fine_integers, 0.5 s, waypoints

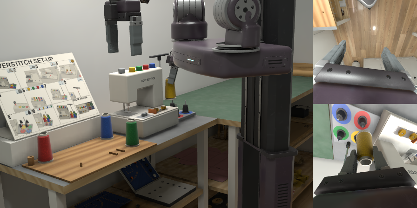R -8 -628 195, 24 -9 -97, 42 91 1, 42. L 372 180 433, 0 0 -100, -40 92 0, 94. Base. Camera 582 1254 537, -26 -94 -23, -96 27 -3
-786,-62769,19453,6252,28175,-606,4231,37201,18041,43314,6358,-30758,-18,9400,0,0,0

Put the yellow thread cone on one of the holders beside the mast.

1227,-67588,17249,5886,28054,-766,3552,37317,18045,43276,6359,-30745,-20,9400,-8,2,1
